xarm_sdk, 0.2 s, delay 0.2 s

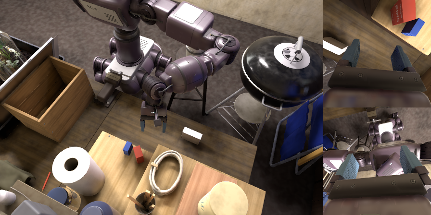R 382 74 633, 0 0 -100, 0 -100 0, 94. L 612 467 205, 42 17 -89, 36 -93 -1, 72. Camera 948 637 995, -47 -19 -86, -42 91 2
right.set_servo_cartesian([381.6, 73.7, 633.4, 180.0, 0.0, 0.0])
right.set_gripper_position(850)
left.set_servo_cartesian([611.6, 467.0, 205.1, -179.7, -27.1, 21.2])
left.set_gripper_position(648)

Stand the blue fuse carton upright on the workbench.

right.set_servo_cartesian([381.7, 73.7, 633.3, 180.0, 0.0, 0.0])
left.set_servo_cartesian([634.4, 445.7, 213.3, -179.8, -24.3, 39.3])
